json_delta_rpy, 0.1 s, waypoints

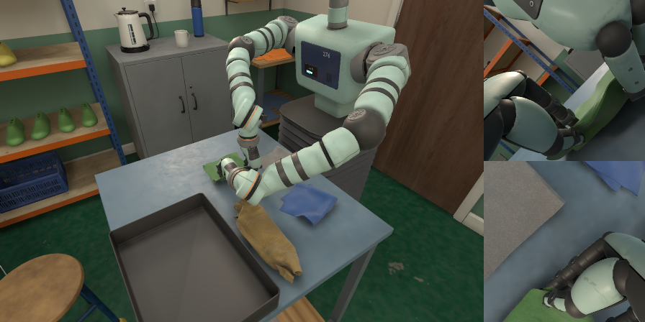R 482 107 27, 0 -56 -83, -1 83 -56, 0, tips 13 27 105, 17 39 105, 2 41 105. L 563 97 27, 0 -56 -83, 0 83 -56, 0, tips 13 -29 105, 18 -40 105, 2 -40 105. Base. Camera 854 686 576, -41 -68 -60, -85 52 -1

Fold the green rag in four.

{"right": {"position": {"x": -0.4, "y": 4.0, "z": -6.1}, "rotation": {"roll": 0.2, "pitch": -0.1, "yaw": 0.0}, "thumb": {"thumb_x": 3.1, "thumb_y": 30.1, "thumb_z": -13.4}, "index": {"index_x": -2.0, "index_y": -17.7, "index_z": -9.9}, "middle": {"middle_x": 2.9, "middle_y": -9.1, "middle_z": -5.1}}, "left": {"position": {"x": 0.1, "y": 4.1, "z": -4.1}, "rotation": {"roll": 0.1, "pitch": 0.0, "yaw": 0.0}, "thumb": {"thumb_x": 3.0, "thumb_y": -30.0, "thumb_z": -14.0}, "index": {"index_x": -2.4, "index_y": 18.9, "index_z": -9.9}, "middle": {"middle_x": 1.9, "middle_y": 8.6, "middle_z": -4.1}}, "base": {"forward": 0.0, "left": 0.1, "turn_left": 0.0}}
